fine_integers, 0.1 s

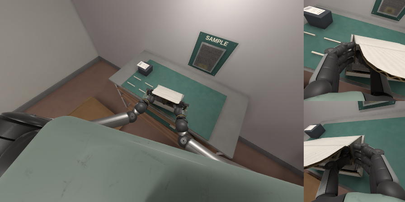R 541 -82 133, 91 10 -40, 3 -98 -17, 0, tips 0 -10 145, 23 5 145, 0 6 145, -23 6 145. L 582 136 136, 89 -16 -43, -14 -99 8, 0, tips 0 9 144, 23 -7 146, 0 -6 145, -23 -6 145. Base. Head 16 60. Camera 117 19 826, 48 14 -86, 28 -96 0
54139,-8188,13316,-25024,1027,-16126,0,0,-984,14456,2303,524,14461,0,567,14534,-2303,573,14524,58221,13615,13581,25371,-1111,15974,0,0,886,14409,2303,-655,14556,0,-612,14541,-2303,-554,14532,0,0,0,2816,10407

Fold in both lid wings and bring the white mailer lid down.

54067,-7886,12943,-24963,757,-16283,0,0,1430,13037,2303,-813,13864,0,-497,14062,-2303,-91,14308,58116,13341,13485,25272,-1345,16104,0,0,-1432,13021,2303,932,13821,0,475,14047,-2303,215,14210,-3,-4,0,2814,10400
